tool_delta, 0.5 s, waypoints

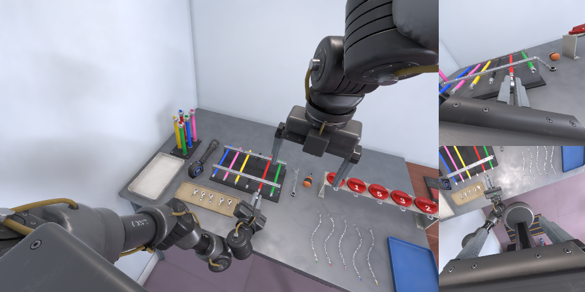R 171 325 286, 0 100 0, 88 0 -48, 110. L 147 720 486, 39 9 92, 78 49 -38, 9. Camera 795, 0 68 73, 100 0 0

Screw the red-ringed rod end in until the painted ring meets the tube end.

R499500500 L500500500500500579515
